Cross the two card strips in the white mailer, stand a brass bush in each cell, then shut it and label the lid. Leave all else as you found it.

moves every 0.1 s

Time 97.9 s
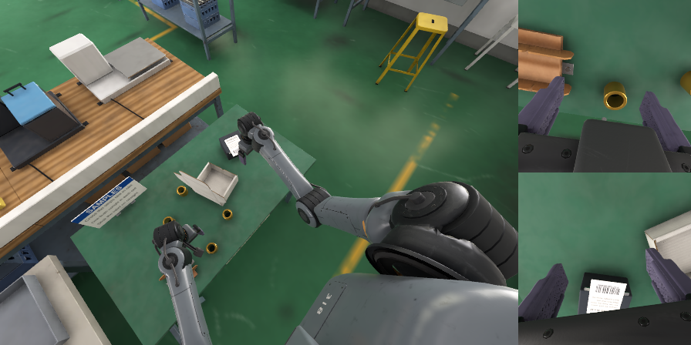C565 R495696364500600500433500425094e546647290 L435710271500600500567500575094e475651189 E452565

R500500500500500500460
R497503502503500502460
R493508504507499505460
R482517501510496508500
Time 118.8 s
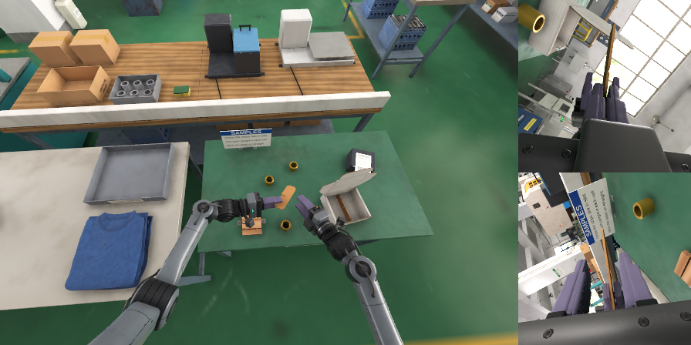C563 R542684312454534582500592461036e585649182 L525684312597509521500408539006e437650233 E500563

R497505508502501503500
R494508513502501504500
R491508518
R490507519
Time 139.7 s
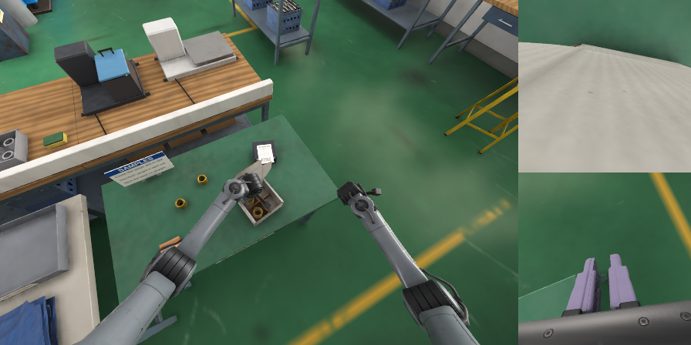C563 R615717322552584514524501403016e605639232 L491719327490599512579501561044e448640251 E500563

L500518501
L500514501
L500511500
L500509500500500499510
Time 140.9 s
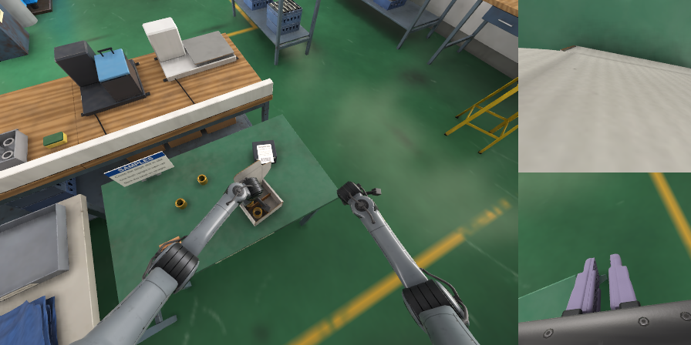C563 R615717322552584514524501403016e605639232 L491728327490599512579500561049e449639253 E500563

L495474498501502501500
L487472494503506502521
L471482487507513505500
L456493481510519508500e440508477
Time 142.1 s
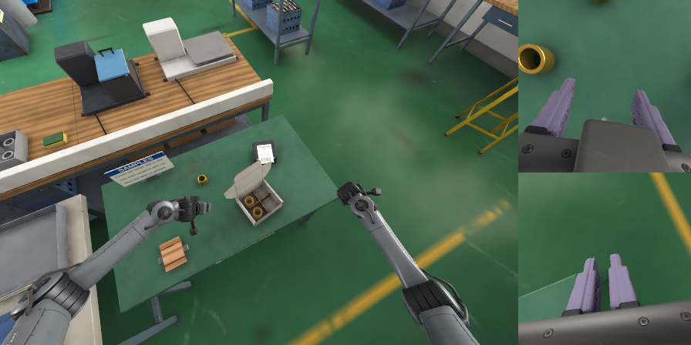C563 R615717322552584514524501403016e605639232 L433717318496594535600507493070e389629235 E500563

L443501513491513497500
L447500513491512497500
L461500511493509498500
L476500507496505499500
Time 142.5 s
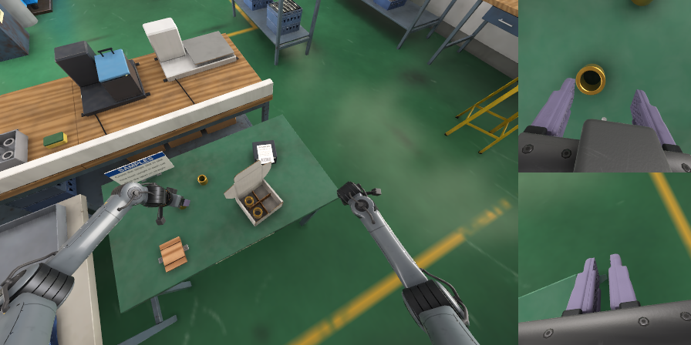C563 R615717322552584514524501403016e605640231 L411717323505597523597501475070e385622241 E500563

L490501502498502499500
L497500501
L500500500
L500500500500500501500
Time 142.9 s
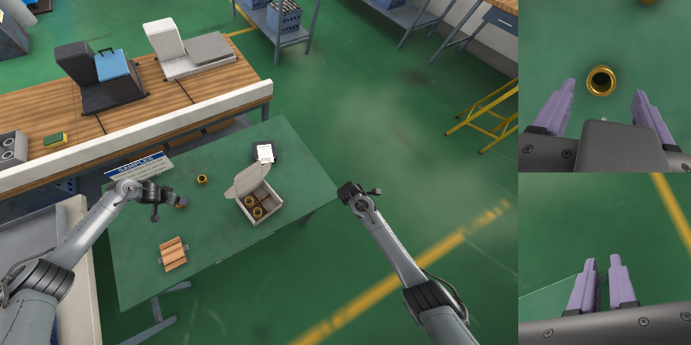C563 R615717322552584514524501403016e605639232 L408717324507597521596499473070e386621242 E500563

hold
hold
L499507501500500500492
L498514502
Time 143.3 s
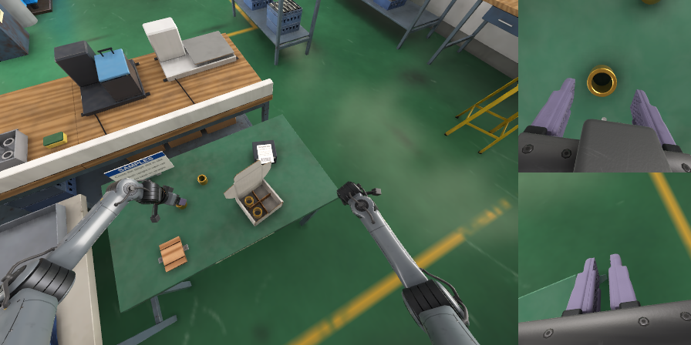C563 R615717322552584514524501403016e605639232 L408718324506598521596500473070e386622243 E500563

L499519501
L500521500
L500520500
L500515500500500500460
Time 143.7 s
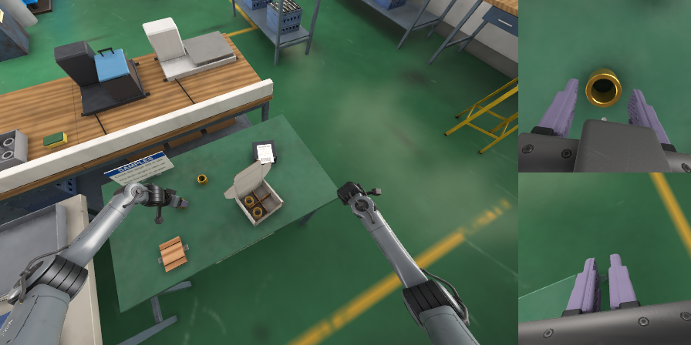C563 R615717322552584514524501403016e605639232 L408727324506598521596500473062e390625245 E500563

L500508500500500500460
L499502501500500500460
L500501500500500500490
L500500500500500500490
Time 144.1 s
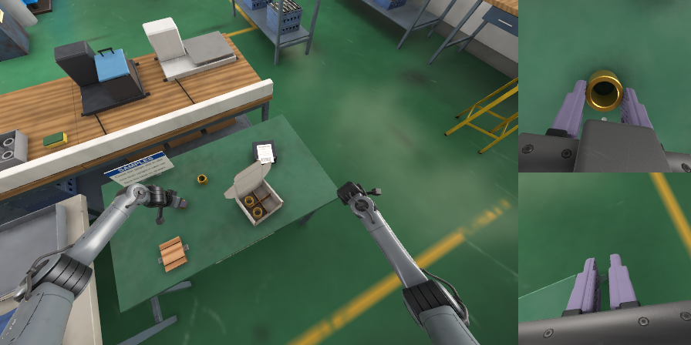C563 R615717322552584514524501403016e605639232 L408729325506598521596500473044e392625245 E500563

L500492500500500500490
L500481500
L502469500
L507463498500502501500e483486495
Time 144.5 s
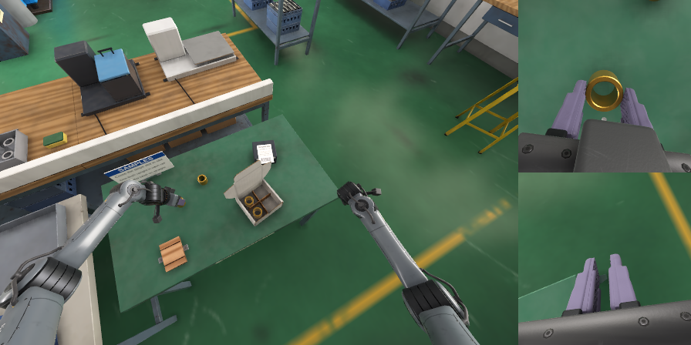C563 R615717322552584514524501403016e605639232 L408719324506598521596500472044e388623243 E500563

L524471493501505502500
L542484489501508503500
L554493484500511504500
L557495484501512505500
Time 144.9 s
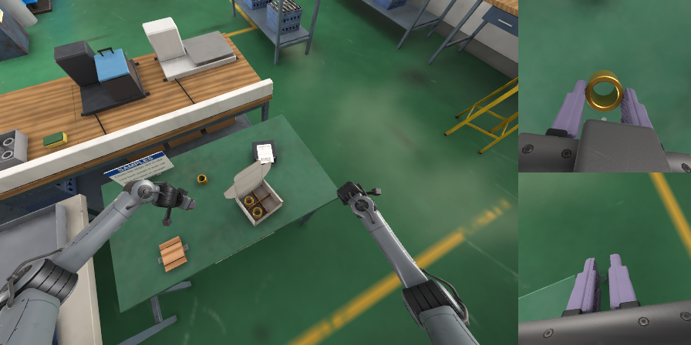C563 R615717322552584514524501403016e605639232 L424713320504598521592505461044e386622242 E500563

L557496485501512505500
R500500500499500500500 L559496485500512504500
L560496488500511503500
R500500501500499500500 L560496492500511502500
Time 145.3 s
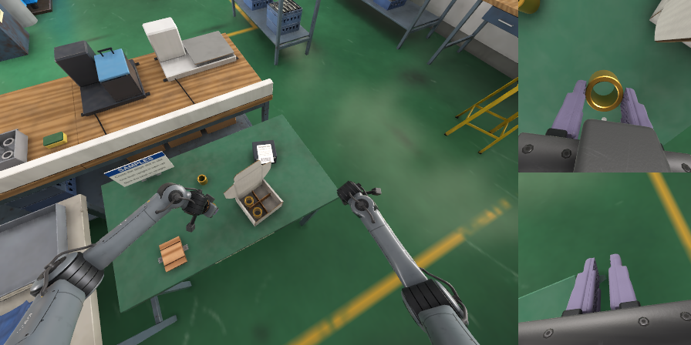C563 R615717322552584513524500403016e604639232 L454711313501598522582511444044e396628246 E500563

L561495497500511501500e534509520
L561495502500510500500e538506522
L562495507499510498500e542504522
L561496510498509497500e545502522
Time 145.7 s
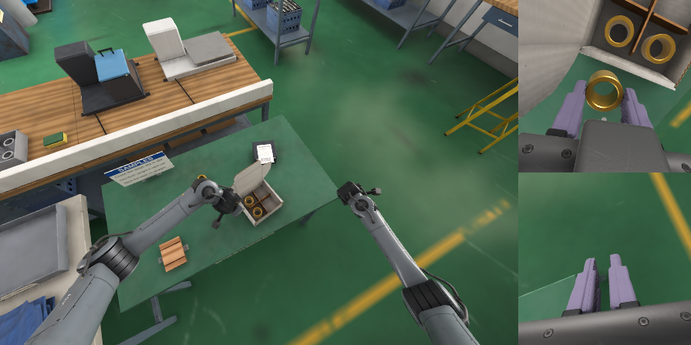C563 R615717322552584514525500403016e605639232 L478710313505598521573511433044e413632255 E500563

R500500500 L560496513498508497500e546498522
L559495516498508496500
L557495518498508495500
L553496518498507495500
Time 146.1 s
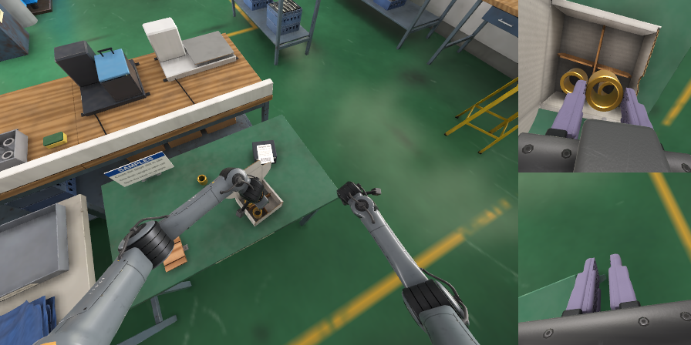C563 R615717322552584514525500403016e605639232 L507708321514598515564503423044e435629265 E500563

L539496514498505496500
L525497510499503498500
L511498505500501499500
hold
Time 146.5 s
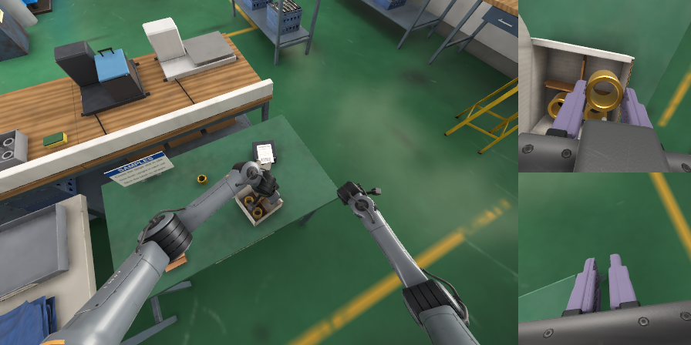C563 R615717322552584514525500403016e605639232 L517707325517598513561500421044e447625269 E500563

hold
hold
hold
hold
L499508499
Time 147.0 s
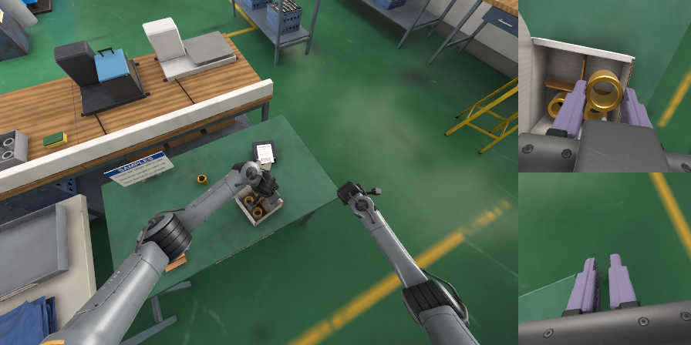C563 R615717322552584514525500403016e605639232 L516708325518598514561500421044e447625268 E500563

L499516499
L499522499
L500524500
L500525499
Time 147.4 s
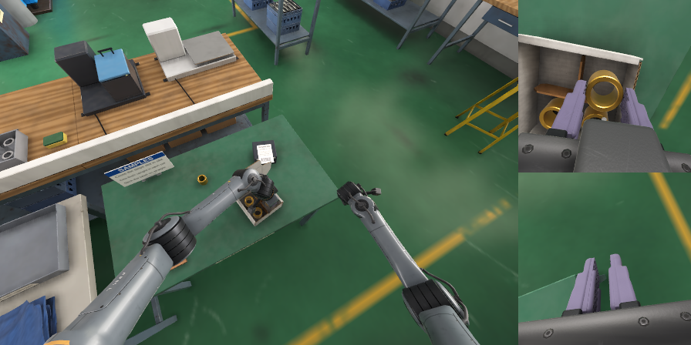C563 R615717322552584514525500403016e605639232 L516718324517598513561500421044e449627267 E500563

L500524499
L500520500
L501514501
L500511501
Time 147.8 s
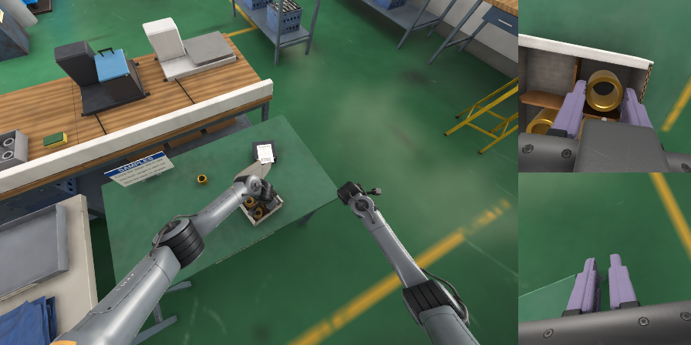C563 R615717322552584514525500403016e605639232 L516727324518598513561500421044e455627266 E500563

L500509500500500500510
L500505500500500500504
hold
L500500500
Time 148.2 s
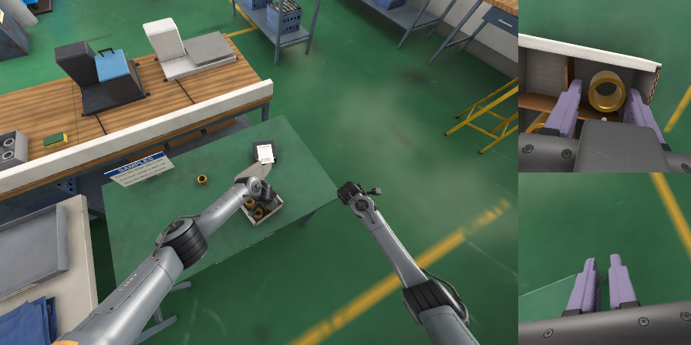C563 R615717322552584514525500403016e605639232 L516729324518598513561500421049e457627265 E500563

hold
hold
hold
hold
hold
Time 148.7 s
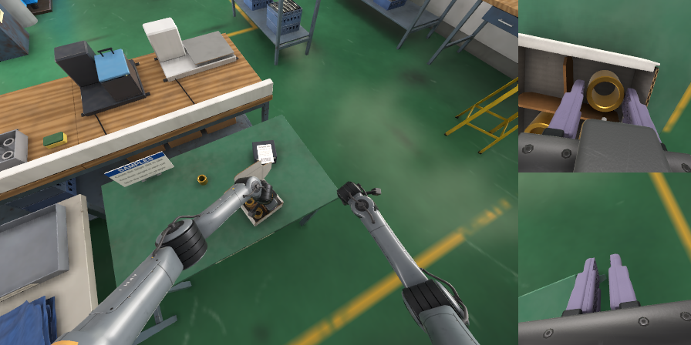C563 R615717322552584514525500403016e605639232 L516729324517598513561500421048e457627265 E500563

R500500499498500501500 L500492500
R499500498496501501500 L500483500
R499499499496502502500 L499475501
R499499500495502502500 L498470499501502501500
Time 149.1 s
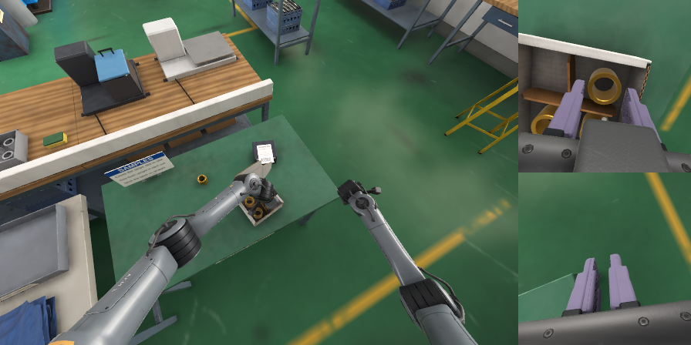C563 R615717322551586509523497403016e603640233 L516722324517598514561500421048e452627266 E500563

R499499499493503503500 L492472494504509504500
R498499498491504504500 L483477488508517508500e468499503
R498499497490504504500 L476483482511523512500
R498498497490504504500 L475486480512525513500
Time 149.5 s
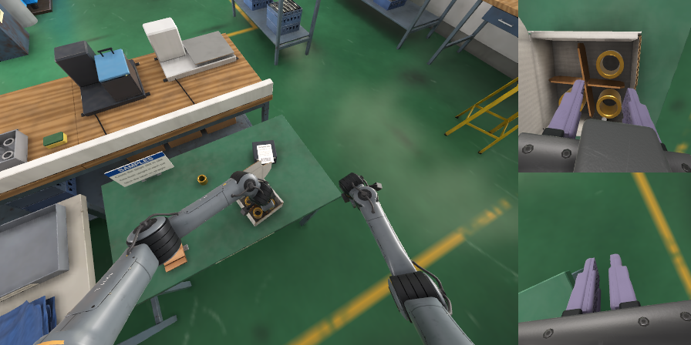C563 R614716321546589495519485403016e597641238 L509711319510597522540516410048e438627267 E500563

R499498498492503504500 L478488481511524512500
R499499498494502503500 L481489484509522510500
R499499498495502502500 L485491488507517508500
R498499499496501502500 L489494491506512506500
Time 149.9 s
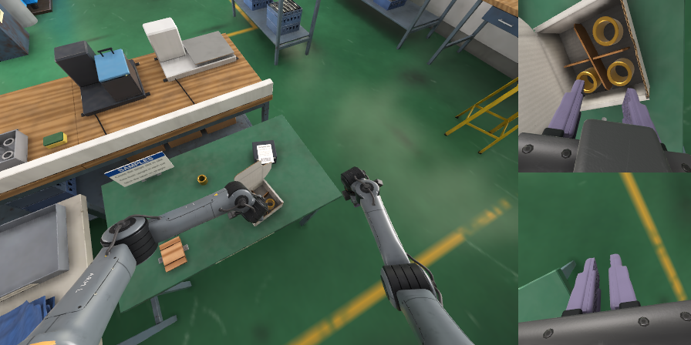C563 R614716320542590485516477404016e593640243 L501706313505594533508532406048e425625267 E500563

L494497495503506504500
hold
L501500500500500500500
hold
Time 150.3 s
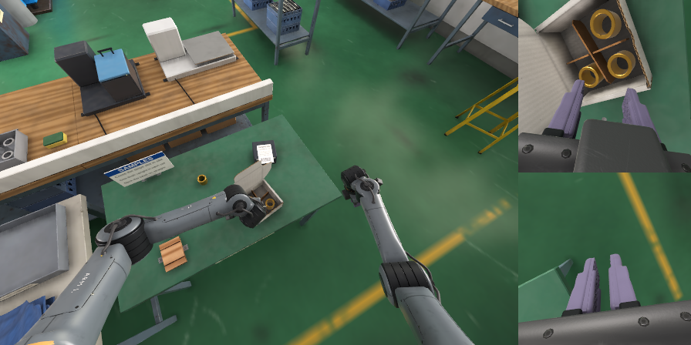C563 R613716320540590483516474405016e592640244 L499705311503593536499536407048e424625267 E500563

hold
hold
B498502493
B496504480
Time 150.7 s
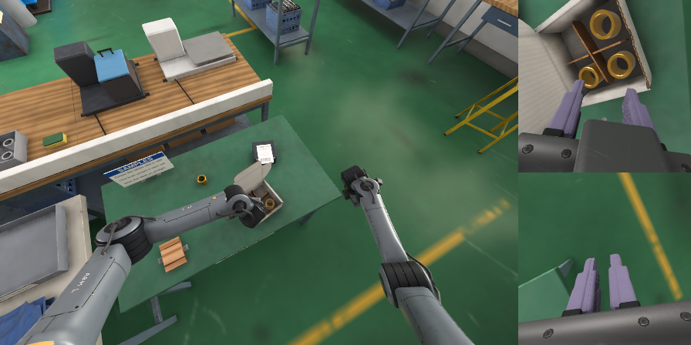C563 R613716320540590483516475405016e593640243 L499705311503593536499536407048e424625267 E500563

B493507466
B491510454
B489512444
L499500500 B488514436
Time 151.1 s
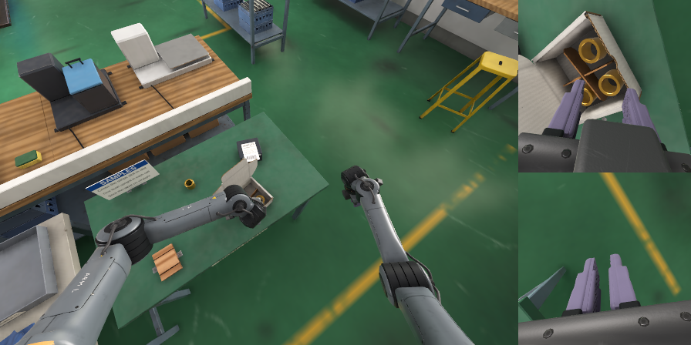C563 R613716320540590483516475405016e593640243 L499705311503593536499536407048e424625267 E500563

B487515431
B487516428
B487516428
B487515431
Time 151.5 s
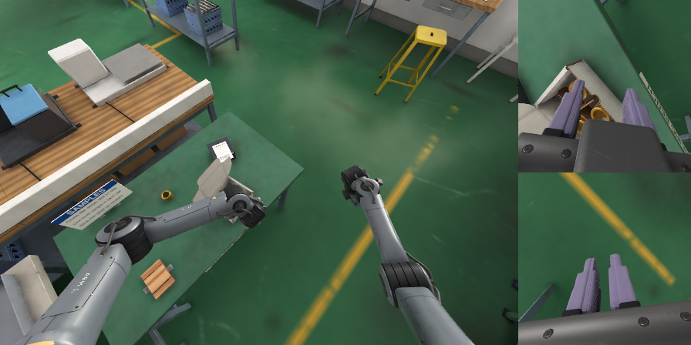C563 R613716320540590483516475405016e593640243 L499705311503593536499536407048e424625267 E500563

B488514436
B489512444
B491509455
B494507468
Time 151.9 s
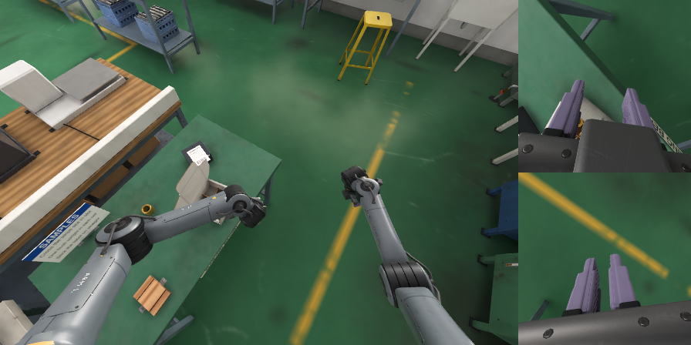C563 R613716320540590483516475405016e593640243 L499705311503593536499536407048e424625267 E500563

B497504481
hold
hold
hold
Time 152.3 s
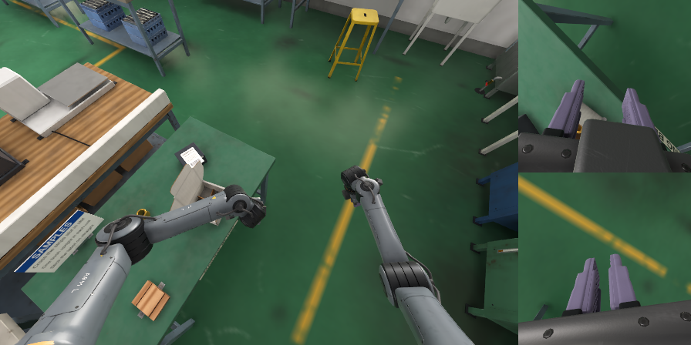C563 R613716320540590483516475405016e592640243 L499705311503593536499536407048e424625267 E500563

hold
hold
hold
L492499497500504501522
L482497494501510502500
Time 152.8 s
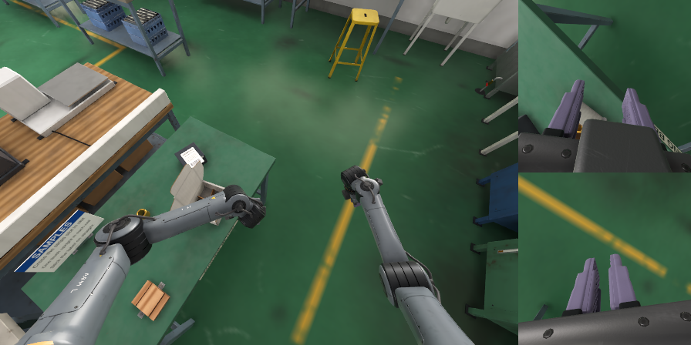C563 R614715320540590483516474405016e592640243 L498705310504593536497536407048e422624267 E500563

L469494489502517502500
L459492485502523503500
L449492482501528505500
L445491480501532505500
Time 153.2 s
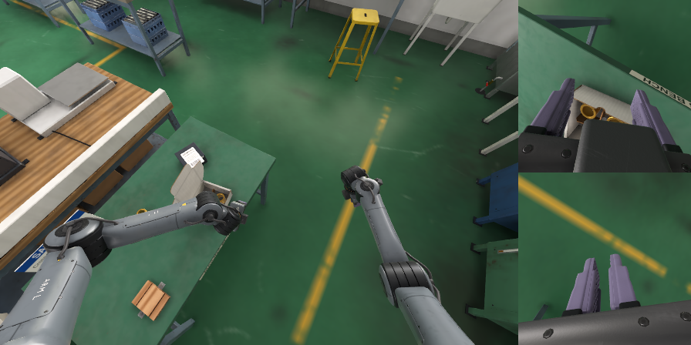C563 R613716320540590483516474405016e592640243 L480702304511593536464538414070e400615263 E500563

L443491480502533505500
L442493482501533505500
L442495484500534505500
L441497488500534506500e463466470
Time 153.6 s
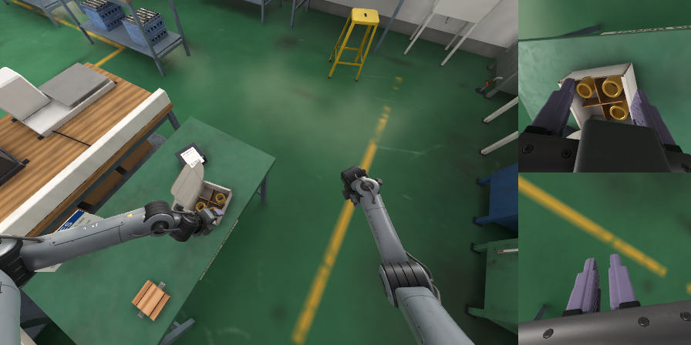C563 R613716320540590483516474405016e593640243 L455698296521593530425535444070e376600250 E500563

L439500490500535507500
L438502494499535508500
L439505497498535508500
L438507502497535509500
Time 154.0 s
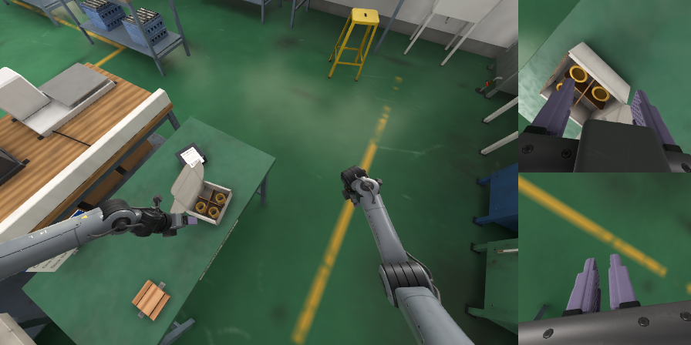C563 R613716320540590483516475405016e593640244 L428699293523596516403524491070e367590240 E500563

L439510505497535510500
L440513509497535510500
L440515513496534510500e510498521
L441517517496533511500
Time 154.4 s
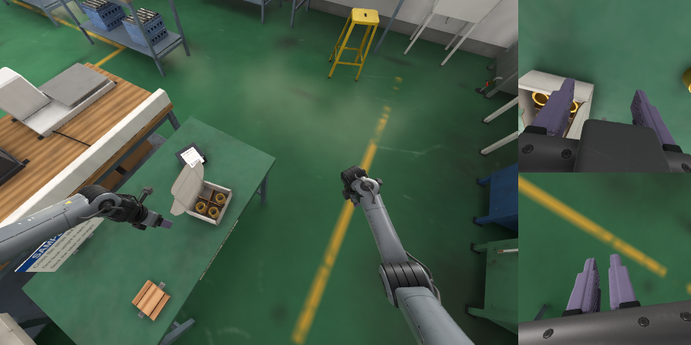C563 R613716320540590483516474405016e593640243 L400705297513599501409511541070e368587244 E500563

L442518522496533512500
L445521522496532512500
L450521523496529511500
L455519522497526509500
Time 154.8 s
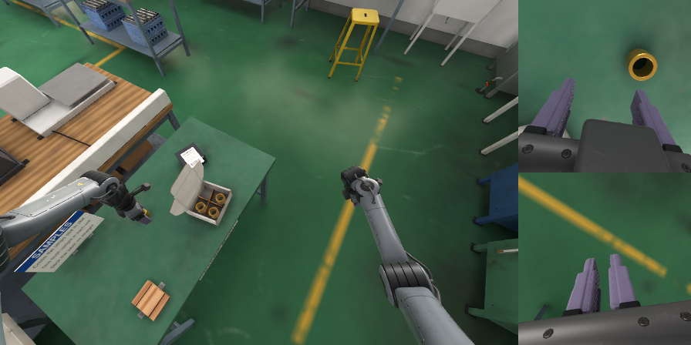C563 R613715320540590483516474405016e593640243 L376713307495600493437502578070e379592258 E500563

L467513517498519507500
L480509510499512505500
L492505505500506503500
L498502501
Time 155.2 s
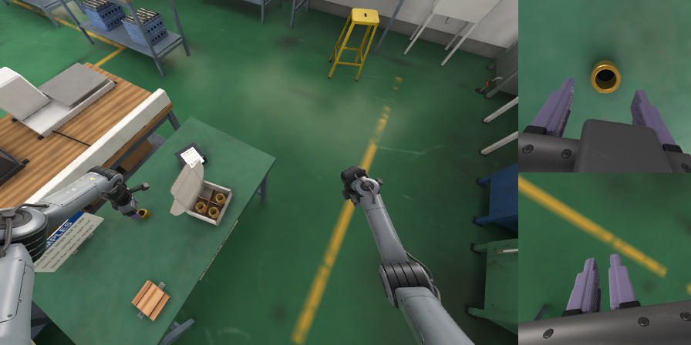C563 R613715320540590483516474405016e593640243 L366717312487599493454500589070e387597264 E500563

hold
L500501500500500500500
hold
L500500500
hold
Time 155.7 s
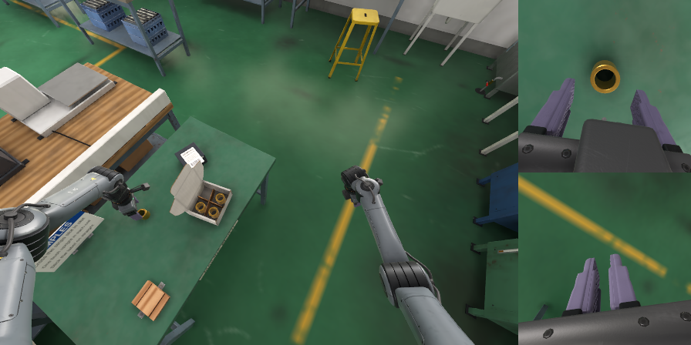C563 R613715320540590483516474405016e593640243 L366717312486599493455500589070e387597264 E500563

hold
hold
L500501499
hold
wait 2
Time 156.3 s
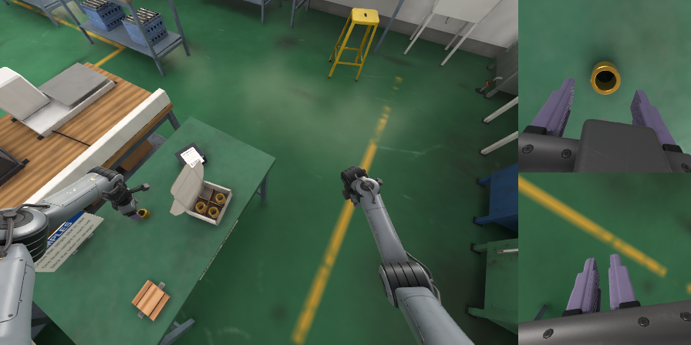C563 R613715320540590483516474405016e593640243 L366718312486599493455500589070e387597264 E500563

L498506500500500500492
L497513500
L498519500
L500522501
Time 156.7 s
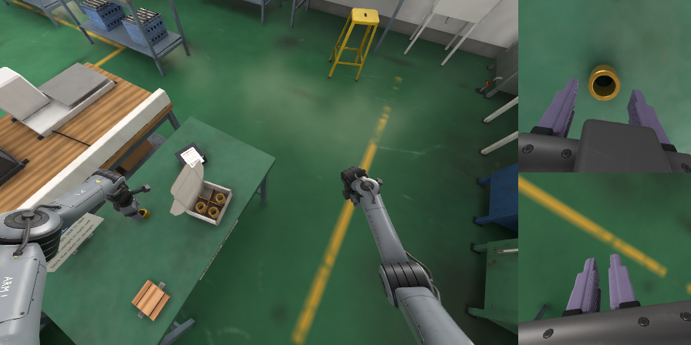C563 R613715320540590483516474405016e593640243 L364723312486599493455500589062e391602265 E500563

L500520501
L501515500500500500460
L500508500500500500460
L500503501500500500460
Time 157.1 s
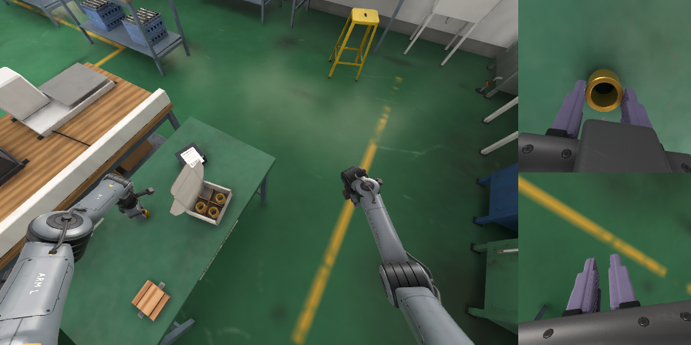C563 R613715320540590483516474405016e592640243 L365729312486599493455500589044e398610266 E500563

L500501500500500500490
L500500500500500500490
L499491500500500500490
L500479500
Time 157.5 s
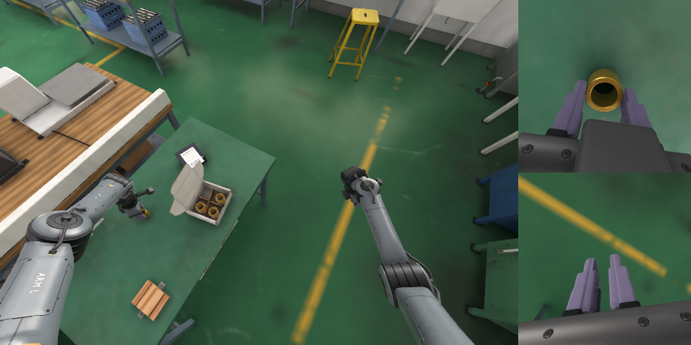C563 R614715320540590483516474405016e592640243 L365728312487599492455501589044e396608266 E500563

L500465501501501500500
L505457502
L517455504500504499500
L530455508499507498500
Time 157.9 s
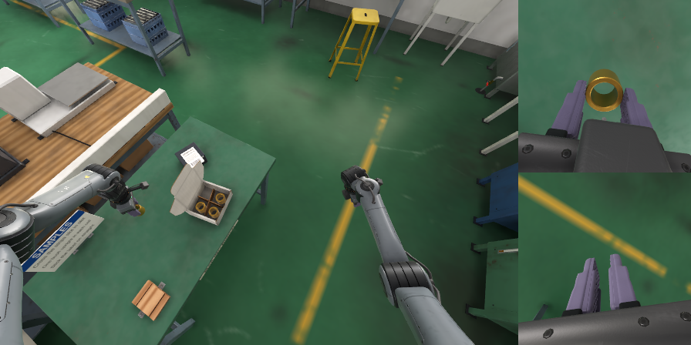C563 R613716320540590483516474405016e593640243 L366713312486599494456499590044e383591262 E500563

L537454510499508497500
L540452510500509497500
L541452510500510497500
L543452510499510496500e500473504
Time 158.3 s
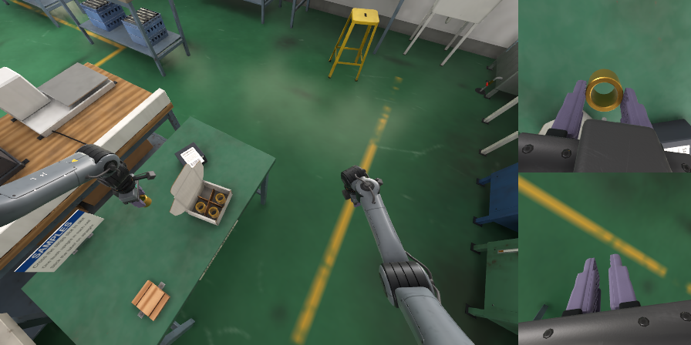C563 R613715320540590483516474405016e593640243 L385690317490599496471501596044e379578261 E500563

L544452511499510496500e504473507
L544452511500510497500
L544453511500511497500
L546455512500512497500
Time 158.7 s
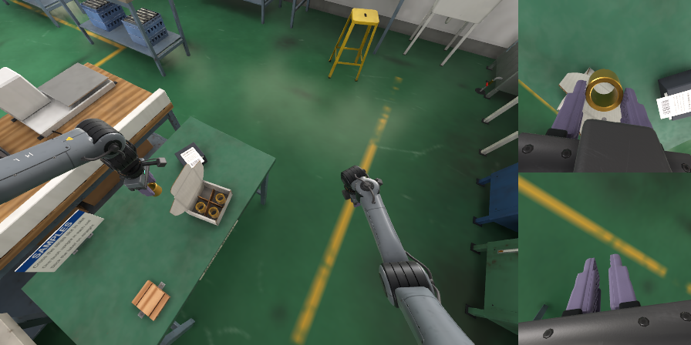C563 R613716320540590483516474405016e592640244 L404669321494600497486502599044e381568264 E500563

L550461514500513498500e519480517
L552472516500515498500e528477522
L551493518501516499500e533488525
L547515518501517501500e537505527
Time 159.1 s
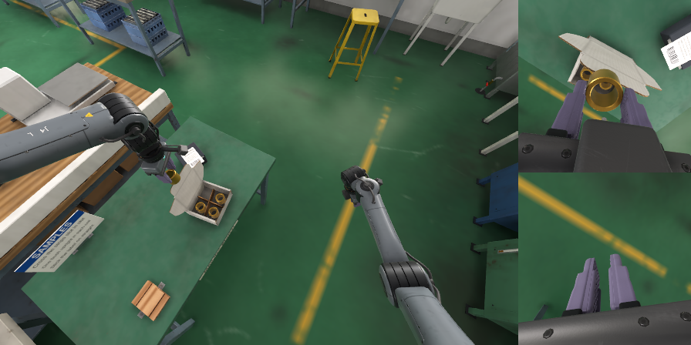C563 R613715320540590483516474405016e593640243 L427658328496600499509501600044e392560273 E500563

L535538516501515503500e536519525
L522554514502512503500e531530520
L511561510502510503500e527537515
L505562509502508504500
